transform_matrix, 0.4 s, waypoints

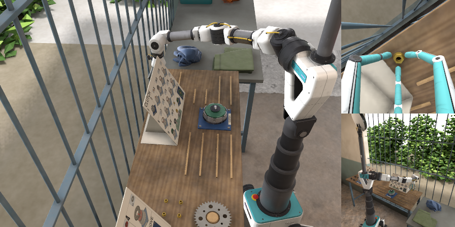R 546 -641 20, 2 6 -100, -99 -17 -3, 38, tips 0 -25 200, 22 13 199, -22 13 199. Base. Camera 683 931 1257, -9 -72 -68, -98 17 -5
matrix: 0.168 -0.986 0.017 0.546 -0.984 -0.166 0.062 -0.641 -0.058 -0.027 -0.998 0.020; gripper: 0.038; thumb: 0.000 -0.025 0.200; index: 0.022 0.013 0.199; middle: -0.022 0.013 0.199
base: 0.000 0.000 0.000

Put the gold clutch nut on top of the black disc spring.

matrix: 0.167 -0.986 0.018 0.546 -0.984 -0.165 0.061 -0.640 -0.057 -0.028 -0.998 0.014
